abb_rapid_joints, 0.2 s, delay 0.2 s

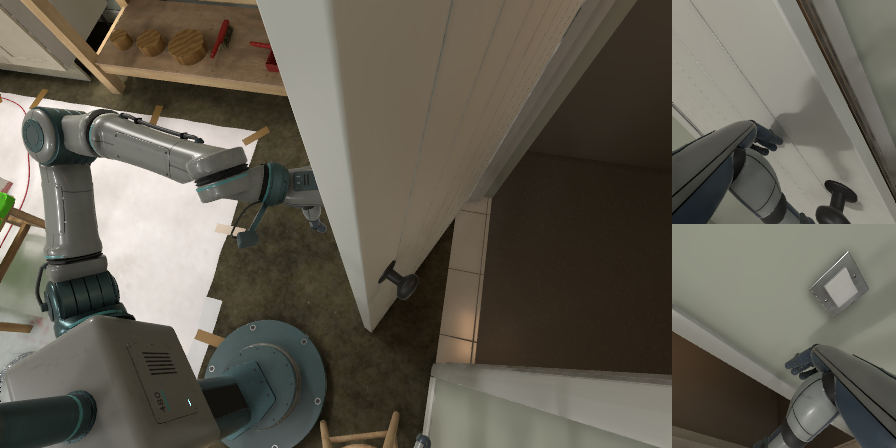R joints 144 97 84 134 40 90 -68, 474 -325 1237, 86 47 -18, 43 -87 -23, 93, tips 15 -10 122, 21 103 119, 4 105 123, -13 105 119, -28 101 98. L joints 137 48 70 110 79 52 -147, 555 31 1133, 26 -27 -93, -85 38 -35, 93, tips 15 10 122, 21 -103 119, 4 -105 123, -13 -106 119, -28 -102 98. Torso joints 720. Camera 460 -174 1701, 11 34 -93, 83 -54 -10
T_ROB_R: MoveAbsJ [144.1,97.5,83.9,134.0,39.9,90.3,-68.3], vmax, fine, tool0;
T_ROB_R: g_MoveTo 93.1;
T_ROB_R: Set_thumb [14.8,-9.7,122.0];
T_ROB_R: Set_index [21.3,103.4,119.1];
T_ROB_R: Set_middle [3.9,105.1,122.9];
T_ROB_R: Set_ring [-12.6,105.4,119.5];
T_ROB_R: Set_little [-28.3,101.5,98.4];
T_ROB_L: MoveAbsJ [137.3,48.2,69.7,109.7,78.7,52.3,-147.1], vmax, fine, tool0;
T_ROB_L: g_MoveTo 93.1;
T_ROB_L: Set_thumb [15.0,9.8,122.0];
T_ROB_L: Set_index [21.2,-103.3,119.1];
T_ROB_L: Set_middle [4.0,-104.9,122.9];
T_ROB_L: Set_ring [-12.6,-105.6,119.4];
T_ROB_L: Set_little [-28.3,-101.6,98.4];
Set_torso [720.0];

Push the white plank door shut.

T_ROB_R: MoveAbsJ [144.1,97.6,83.8,133.9,40.0,90.1,-68.4], vmax, fine, tool0;
T_ROB_L: MoveAbsJ [135.3,41.9,70.2,106.3,75.7,49.3,-141.3], vmax, fine, tool0;
T_ROB_L: Set_index [21.3,-103.4,119.1];
